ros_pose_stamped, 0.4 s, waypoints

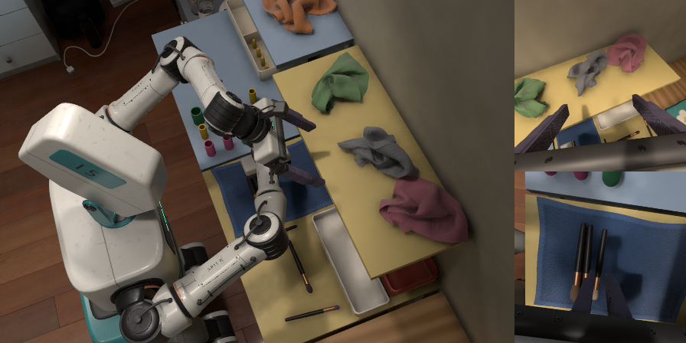R 439 120 48, 1 0 -100, 100 -1 1, 20. L 503 -53 463, 62 -17 -77, -26 -96 0, 128. Base. Camera 267 -600 1515, 9 46 -88, 93 -35 -9
right_pose: {position: {x: 0.4395, y: 0.1197, z: 0.0478}, orientation: {x: 0.712, y: 0.702, z: 0.003, w: 0.001}}
right_gripper: {position: 0.0202}
left_pose: {position: {x: 0.5031, y: -0.0526, z: 0.4635}, orientation: {x: 0.932, y: -0.125, z: 0.338, w: 0.044}}
left_gripper: {position: 0.1280}
base: {forward: 0.0000, left: 0.0000, turn_left: 0.000}

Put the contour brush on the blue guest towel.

right_pose: {position: {x: 0.4359, y: 0.0431, z: 0.0589}, orientation: {x: 0.709, y: 0.705, z: -0.002, w: -0.001}}
right_gripper: {position: 0.0322}
left_pose: {position: {x: 0.5034, y: -0.0526, z: 0.4633}, orientation: {x: 0.932, y: -0.125, z: 0.338, w: 0.044}}
base: {forward: -0.0001, left: 0.0000, turn_left: 0.000}
